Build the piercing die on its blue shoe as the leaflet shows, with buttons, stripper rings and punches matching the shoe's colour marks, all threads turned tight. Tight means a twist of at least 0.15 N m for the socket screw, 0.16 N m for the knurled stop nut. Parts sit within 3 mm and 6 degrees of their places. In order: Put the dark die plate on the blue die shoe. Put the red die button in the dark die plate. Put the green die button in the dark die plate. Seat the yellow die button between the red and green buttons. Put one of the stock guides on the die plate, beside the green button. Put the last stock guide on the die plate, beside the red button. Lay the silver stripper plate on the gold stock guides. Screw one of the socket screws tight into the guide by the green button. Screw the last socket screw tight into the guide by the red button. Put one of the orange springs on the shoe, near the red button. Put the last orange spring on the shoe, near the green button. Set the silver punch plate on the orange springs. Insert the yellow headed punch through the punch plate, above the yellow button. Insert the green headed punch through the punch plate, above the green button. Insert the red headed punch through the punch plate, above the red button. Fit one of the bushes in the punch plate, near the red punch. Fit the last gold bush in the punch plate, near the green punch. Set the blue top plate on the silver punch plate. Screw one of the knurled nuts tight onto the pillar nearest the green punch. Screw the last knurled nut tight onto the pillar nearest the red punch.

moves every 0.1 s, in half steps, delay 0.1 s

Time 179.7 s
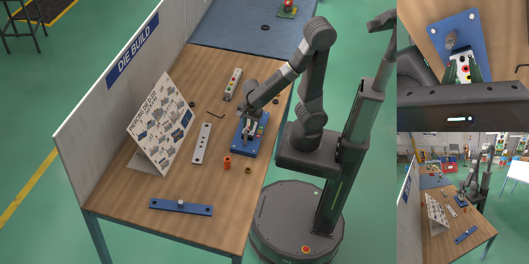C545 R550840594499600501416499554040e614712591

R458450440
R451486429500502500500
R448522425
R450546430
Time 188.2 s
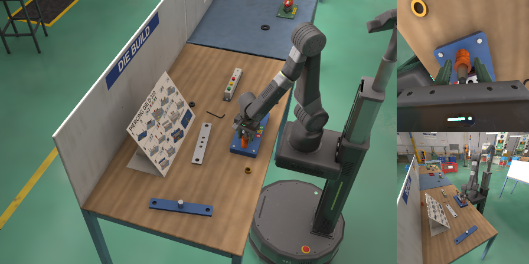C545 R547851583500600501418499557044e597715584

R502462501
R500446504500498500506
R494424506500496500500
R482420520501488498500
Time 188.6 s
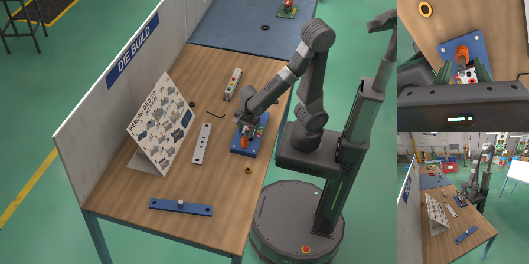C545 R547841584500600501417499556044e607713587

R463432541504478498500
R447452557506470497500
R440470562509464496500
R439478564509464496500
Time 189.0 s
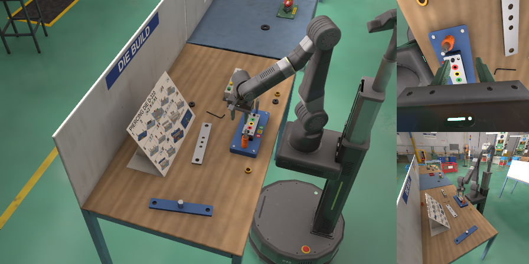C545 R538827593501600504409499540050e612713590

R439478567508464498500
R439478567507464499500
R438478566509464500500
R439478564510464499500
